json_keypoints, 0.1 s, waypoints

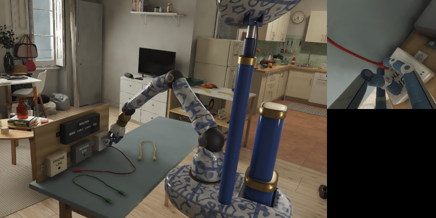R 660 -95 62, 41 5 -91, 91 3 41, 20, tips 0 28 102, 12 5 148, -12 5 147. Base. Camera -215 1099 710, 41 -87 -27, -89 -44 8
{"arm": {"points": [610.5, -101.3, 171.1, 641.7, -95.3, 53.7, 678.4, -94.1, 70.4], "thumb": [0.0, 28.2, 102.3], "index": [12.3, 5.3, 147.6], "middle": [-12.1, 4.6, 147.1]}, "base": [0.0, 0.0, 0.000]}

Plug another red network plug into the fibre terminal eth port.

{"arm": {"points": [612.9, -101.6, 171.3, 651.0, -95.5, 57.0, 674.1, -94.7, 67.6], "thumb": [0.0, 28.1, 102.4], "index": [-4.6, 2.8, 139.3], "middle": [4.5, 2.7, 139.1]}, "base": [0.0, -0.4, 0.000]}
